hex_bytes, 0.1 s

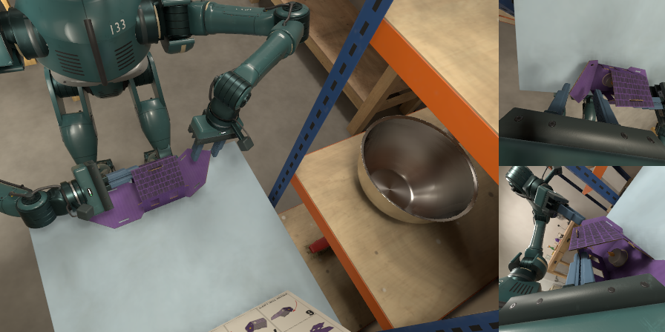R -153 729 394, 82 9 56, 34 71 -62, 1. L 7 711 450, -21 97 -12, -86 -24 -46, 44. Base. Camera 824, 14 85 51, 99 -16 0

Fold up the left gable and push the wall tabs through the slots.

800800800800800800FFF7FD89A7D980080080099E800800800
